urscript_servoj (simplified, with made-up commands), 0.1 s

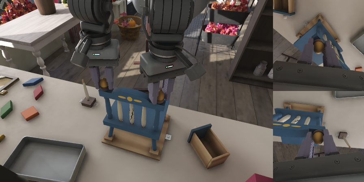R joints 128 10 -130 95 -55 34 -24, 508 -72 272, 0 0 -100, 30 -95 0, 26. L joints 119 17 -116 94 -71 26 25, 507 88 272, 0 0 -100, 64 -77 0, 26. Torso joints 476. Base. Camera 830 139 587, -69 -25 -68, -33 94 -1
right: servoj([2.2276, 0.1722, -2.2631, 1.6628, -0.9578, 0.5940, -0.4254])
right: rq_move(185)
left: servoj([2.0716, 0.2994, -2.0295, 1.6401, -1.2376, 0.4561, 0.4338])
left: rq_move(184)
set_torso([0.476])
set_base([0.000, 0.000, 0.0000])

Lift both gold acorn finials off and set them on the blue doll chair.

right: servoj([2.2294, 0.1742, -2.2548, 1.6629, -0.9666, 0.5961, -0.8611])
right: rq_move(255)
left: servoj([2.0714, 0.3014, -2.0175, 1.6426, -1.2497, 0.4548, 0.8655])
left: rq_move(255)
set_base([0.000, 0.000, 0.0001])
